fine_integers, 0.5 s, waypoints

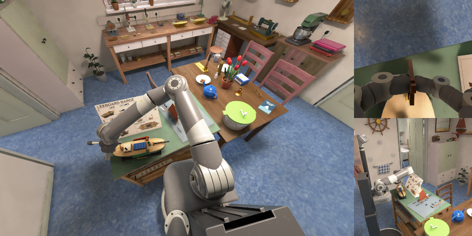R 376 531 104, 10 42 -90, 100 -5 8, 0, tips 0 -14 157, 30 95 176, 0 9 159, -30 95 176. Camera 11 142 870, 56 -12 -82, -20 -98 0
37623,53053,10425,-20472,-19823,-5401,15,0,-1412,15719,3034,9489,17645,0,933,15923,-3034,9452,17628

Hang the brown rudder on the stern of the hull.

37515,53120,10076,-20471,-19825,-5399,0,0,-804,15378,3034,9456,17660,0,-119,15358,-3034,9460,17621
